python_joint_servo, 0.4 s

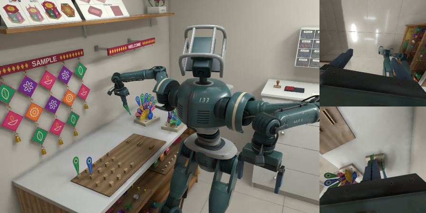R joints 80 140 -90 87 -94 94 -53, -67 -692 979, -27 1 -96, -1 -100 -1, 1. L joints -8 109 17 111 111 -92 26, 362 408 1081, 0 0 -100, 0 -100 0, 110. Torso joints 397. Base. Camera 1086 607 1632, -71 -60 -37, -63 77 -3
right.servo_j([1.403, 2.449, -1.579, 1.522, -1.645, 1.635, -0.927])
right.gripper.move(0.001)
left.servo_j([-0.135, 1.897, 0.304, 1.940, 1.929, -1.598, 0.446])
left.gripper.move(0.110)
torso.move(0.397)
base.move(0.000, 0.000, 0.000)

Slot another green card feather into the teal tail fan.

right.servo_j([1.382, 2.442, -1.636, 1.253, -1.722, 1.593, -1.134])
right.gripper.move(0.000)
left.servo_j([-0.136, 1.897, 0.305, 1.939, 1.930, -1.598, 0.446])
